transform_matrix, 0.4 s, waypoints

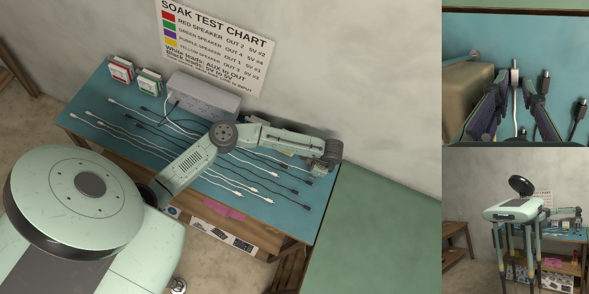R 705 -468 21, 11 -3 -99, -99 -6 -10, 20. Base. Camera 87 -270 1225, 41 13 -90, 44 -90 7
matrix: 0.058 -0.993 0.106 0.705 -0.998 -0.061 -0.029 -0.468 0.035 -0.104 -0.994 0.021; gripper: 0.020
base: 0.000 0.000 0.000

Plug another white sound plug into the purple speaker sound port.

matrix: 0.057 -0.993 0.107 0.705 -0.998 -0.061 -0.030 -0.468 0.036 -0.105 -0.994 0.021; gripper: 0.000
